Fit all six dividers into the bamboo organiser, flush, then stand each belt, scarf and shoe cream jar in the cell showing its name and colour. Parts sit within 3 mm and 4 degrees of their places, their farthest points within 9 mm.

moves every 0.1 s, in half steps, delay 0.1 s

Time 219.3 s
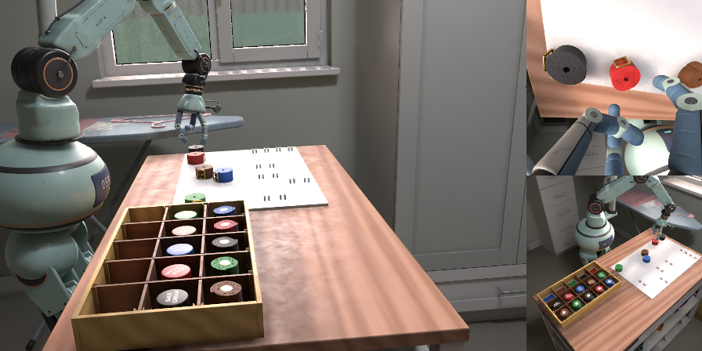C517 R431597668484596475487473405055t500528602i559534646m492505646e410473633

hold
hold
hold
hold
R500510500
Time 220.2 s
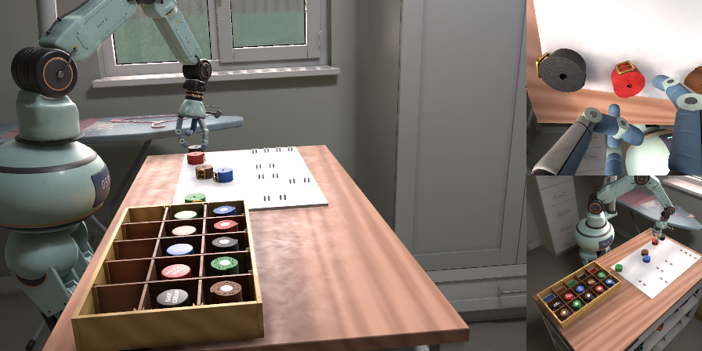C517 R431603668484596476487474404055t500528602i559534646m492505646e411476634

R500528500
R500514500
hold
hold
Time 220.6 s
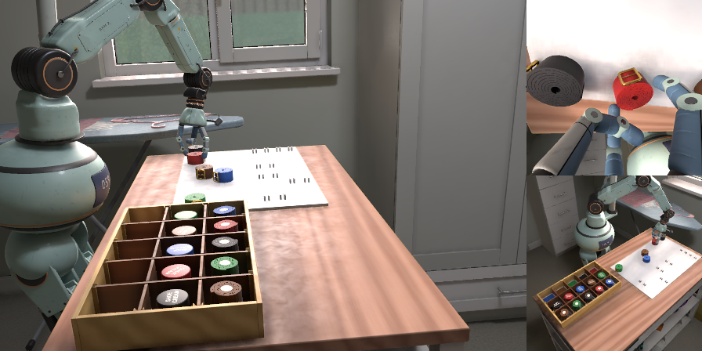C517 R431608668484596476487474404055t500528603i559534646m492505646e413480636

Ri493496500m502499501
hold
hold
Ri496498500
Ri494497501m502500499
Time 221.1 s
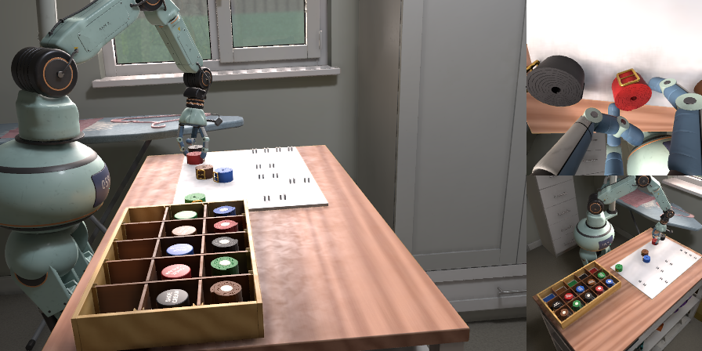C517 R431608668484596476487474404050t500528603i554531646m492504647e413480636

Ri492496501m503500498
Ri490495501m503501497
Ri490495501m504502497
Ri490495500m506502497
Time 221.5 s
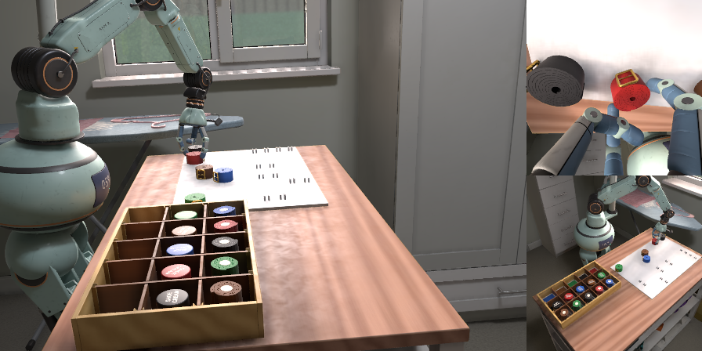C517 R431608668484596476487474404049t500528603i552530647m491503646e413480636

Rm508503497
hold
hold
R500484500
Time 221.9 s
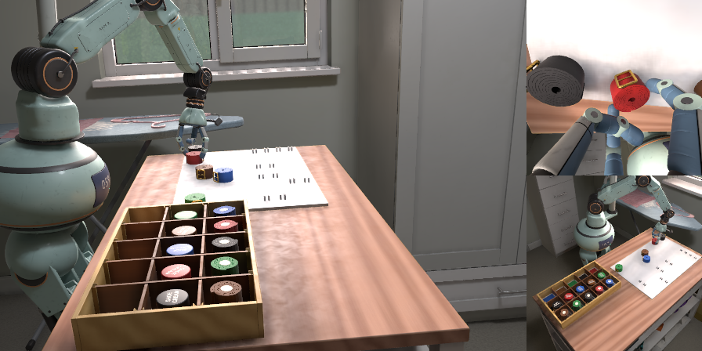C517 R431608668484596476487474404049t500528603i551529647m491504646e413480636

R500464500
R500434500
R498416491
R497428457498502501500
